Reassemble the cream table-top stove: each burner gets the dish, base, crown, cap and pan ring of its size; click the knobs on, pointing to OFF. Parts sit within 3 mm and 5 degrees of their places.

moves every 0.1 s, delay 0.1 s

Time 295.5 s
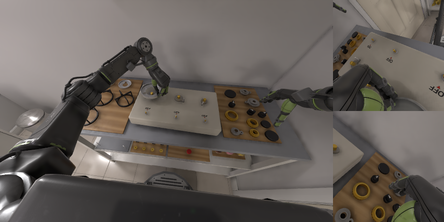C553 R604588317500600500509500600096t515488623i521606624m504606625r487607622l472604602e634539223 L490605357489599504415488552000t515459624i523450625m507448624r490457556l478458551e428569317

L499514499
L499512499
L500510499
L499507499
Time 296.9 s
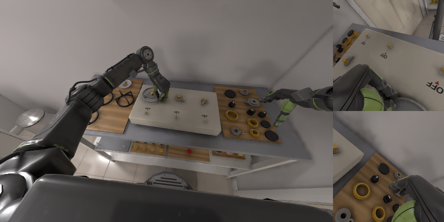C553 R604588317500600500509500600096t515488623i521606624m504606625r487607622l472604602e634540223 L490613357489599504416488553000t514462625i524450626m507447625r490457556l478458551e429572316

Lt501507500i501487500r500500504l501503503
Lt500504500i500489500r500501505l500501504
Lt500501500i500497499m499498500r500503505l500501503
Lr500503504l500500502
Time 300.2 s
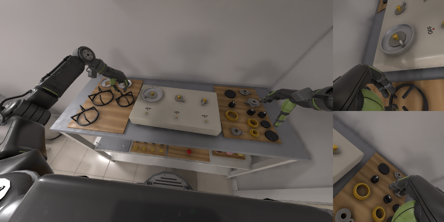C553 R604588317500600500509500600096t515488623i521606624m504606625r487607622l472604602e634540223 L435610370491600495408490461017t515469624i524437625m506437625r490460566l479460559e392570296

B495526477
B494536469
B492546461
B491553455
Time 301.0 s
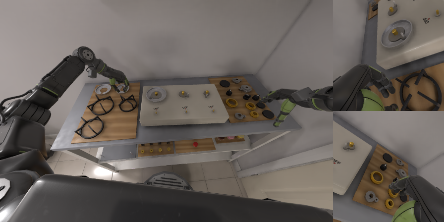C553 R604588318500600500509500600096t515488623i521606624m504606625r487607622l472604602e638540227 L435611370491600495408490461017t515469624i524437625m506437625r490460566l479460559e395570295

B491560448
B491555452
B492549458
B493541465
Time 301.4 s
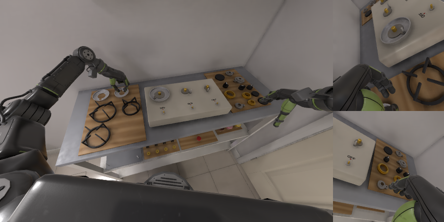C553 R604588318500600500509500600096t515488623i521606624m504606625r487607622l472604602e638540226 L435611370492600495408490461017t515469624i524437625m506437625r490460566l479460559e395570295

B494531473
B496521481
B498510491
hold
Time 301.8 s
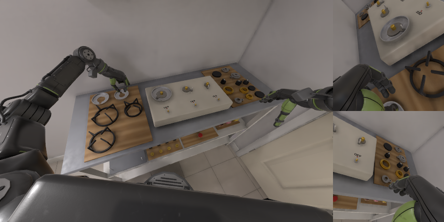C553 R605588318500600500509500600096t515488623i521606624m504606625r487607622l472604602e637540224 L435611370492600495408490461017t515469624i524437625m506437625r490460566l479460559e394570296

hold
hold
hold
hold
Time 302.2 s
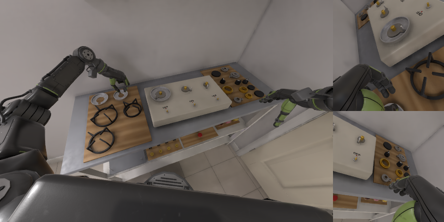C553 R604588317500600500509500600096t515488623i521606624m504606625r487607622l472604602e634540223 L434610370491599495408490461017t515469624i524437625m506437625r490460566l479460559e392570296

hold
hold
hold
L495500501500498500500
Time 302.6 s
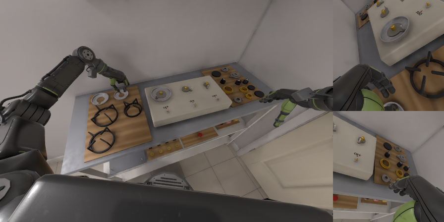C553 R604588317500600500509500600096t515488623i521606624m504606625r487607622l472604602e635540223 L435610370491600495408490461017t515469624i524437625m506437625r490460566l479460559e393570296

L487501502500495500500
L474504505500490500500
L464506508501486500500
L456507511501483499500
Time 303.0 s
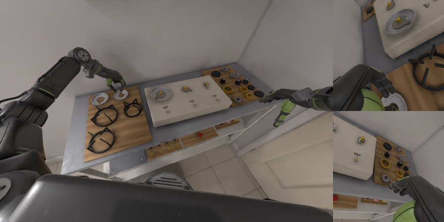C553 R604588317500600500509500600096t515488623i521606624m504606625r487607622l472604602e634540223 L427612372492599494413490452017t515469624i524437625m506437625r490460566l479460559e391570294

L453507511501482499500
L455507511500482500500
L461507509500484501500
L472504507501489501500
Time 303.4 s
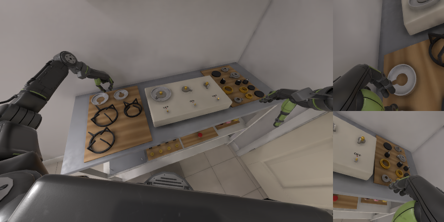C553 R604588317500600500509500600096t515488623i521606624m504606625r487607622l472604602e635540223 L408615377494600493429491430017t515469624i524437625m506437625r490460566l479460559e388570291

L483502504501493500500
L492500501
hold
hold
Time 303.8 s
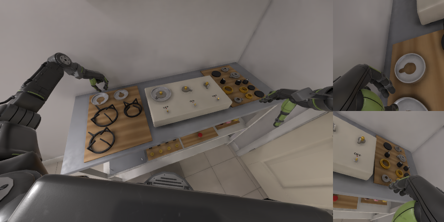C553 R604588317500600500509500600096t515488623i521606624m504606625r487607622l472604602e635540223 L401617378495600493435492424017t515469624i524437625m506437625r490460566l479460559e388570291

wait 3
L501499499
hold
L501499500
hold
hold
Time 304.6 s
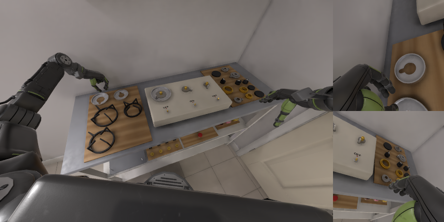C553 R604588317500600500509500600096t515488623i521606624m504606625r487607622l472604602e635540223 L402617379495600493435491424017t515469624i524437625m506437625r490460566l479460559e388570291

L500508502
L500517505
L499521505
L499521504
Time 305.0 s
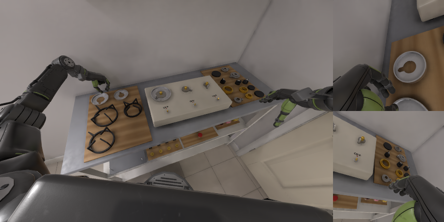C553 R604588317500600500509500600096t515488623i521606624m504606625r487607622l472604602e635540223 L401622380495600493435491424017t515469624i524437625m506437625r490460566l479460559e390571293

L500520501
L501518499t500494500i500504500m500504500
L500510499
L499503499i500504500m500504500
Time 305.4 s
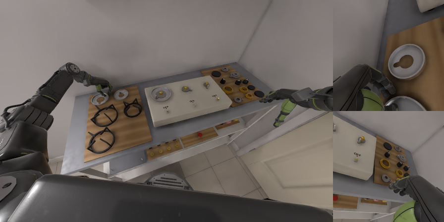C553 R604588317500600500509500600096t515488623i521606624m504606625r487607622l472604602e635540223 L401630381495600493435491424014t515467625i524439625m506439625r490460566l479460559e392575294

L500502499t500494499i500504500m500504500
Lt500494499i500504500m500504500
Li500504500m500504500
Lt500494499i500505500m500504500
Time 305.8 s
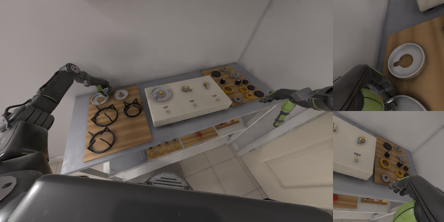C553 R604588318500600500509500600096t515488623i521606624m504606625r487607622l472604602e635540224 L401630381494600493435491424005t515464625i524444625m506444625r490460566l479460559e393575295

Lt500494500i500505500m500504500
Lm500499500
Lt500497500i500501500m500501500
Lt501485494i498507497m499507497r500499498l500500499
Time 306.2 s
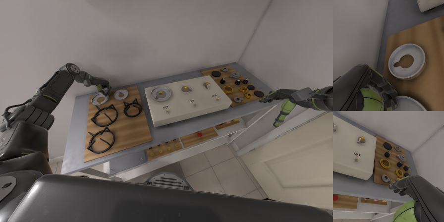C553 R604588318500600500509500600096t515488623i521606624m504606625r487607622l472604602e634540224 L401630381494600493435491424001t515462626i524447626m506445625r490460566l479460559e393575295

Lt503473487i496513494m499513493r500500497l500500497
Lt505465480i495518491m499517490r500500497
Lt505467481r500500497
L500501499t505467482r500500497l501499498
L500500499r500500497l501499498
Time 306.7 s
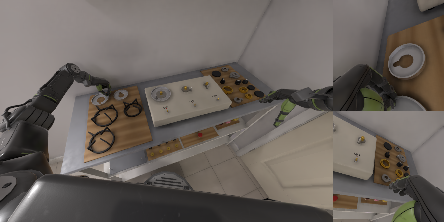C553 R604588318500600500509500600096t515488623i521606624m504606625r487607622l472604602e635540224 L401630381494600493435491424000t515459624i523449625m505448624r490460563l479460557e393575295

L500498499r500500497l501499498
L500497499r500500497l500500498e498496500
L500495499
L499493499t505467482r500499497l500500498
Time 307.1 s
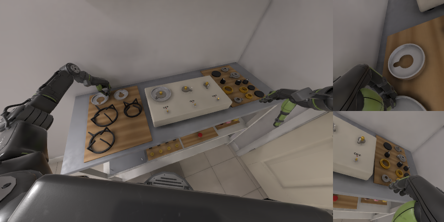C553 R604588317500600500509500600096t515488623i521606624m504606625r487607622l472604602e635540223 L401630381494600493435491424000t515459624i523449625m505448624r490460559l479459554e393575294

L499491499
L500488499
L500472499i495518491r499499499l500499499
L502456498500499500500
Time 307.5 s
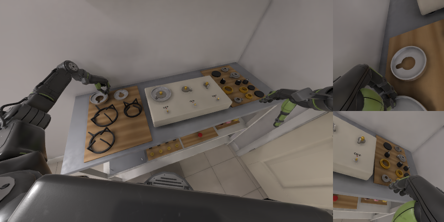C553 R604588317500600500509500600096t515488623i521606624m504606625r487607622l472604602e635540223 L401626381495600493435491424000t515459624i523449625m505448624r491459557l479459552e392573294

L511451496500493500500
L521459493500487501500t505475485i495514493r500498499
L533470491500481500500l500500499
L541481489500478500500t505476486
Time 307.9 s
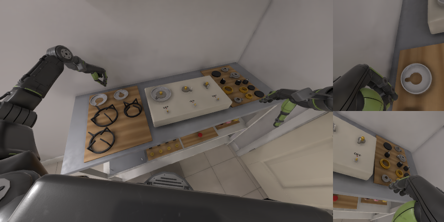C553 R604588317500600500509500600096t515488623i521606624m504606625r487607622l472604602e635540223 L408607379495600493446491416000t515450621i523451624m505452622r490458556l478458551e387567291

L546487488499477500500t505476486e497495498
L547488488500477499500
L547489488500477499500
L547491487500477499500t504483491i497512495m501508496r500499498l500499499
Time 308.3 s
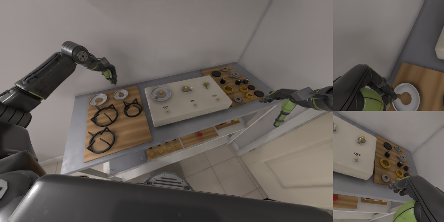C553 R604588317500600500509500600096t515488623i521606624m504606625r487607622l472604602e635540223 L427601375498600492476492403000t514450621i522450625m504452622r490457556l478458551e386565290

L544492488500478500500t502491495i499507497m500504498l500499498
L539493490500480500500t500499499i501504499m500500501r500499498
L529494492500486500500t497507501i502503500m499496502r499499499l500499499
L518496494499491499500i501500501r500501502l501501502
